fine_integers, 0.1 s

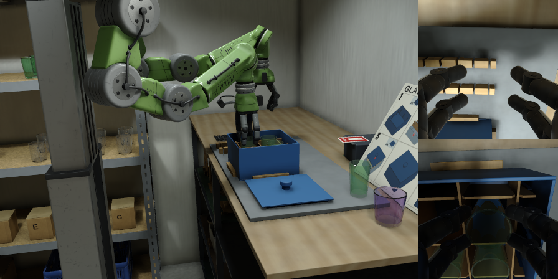R 408 38 105, 3 0 -100, 0 100 0, 36, tips 19 -25 146, 18 26 146, -18 29 146, -18 -27 147. L 518 279 153, 0 0 -100, 100 1 0, 46, tips 19 31 146, 18 -31 146, -18 -31 146, -18 32 147. Base. Camera 134 -1187 452, 12 96 -26, 99 -14 -5
40752,3779,10511,-44,31163,35,3553,1891,-2516,14647,1842,2637,14633,-1842,2903,14643,-1842,-2746,14671,51833,27943,15260,22136,22264,-29,4640,1856,3117,14606,1842,-3123,14641,-1842,-3122,14620,-1842,3182,14660,0,0,0

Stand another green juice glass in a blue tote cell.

40766,3758,10649,-43,31163,33,4580,1890,-3039,14644,1842,3076,14630,-1842,3503,14643,-1842,-3346,14671,51824,27938,15280,22144,22273,-12,4694,1860,3101,14605,1842,-3139,14639,-1842,-3187,14615,-1842,3222,14657,-19,6,0
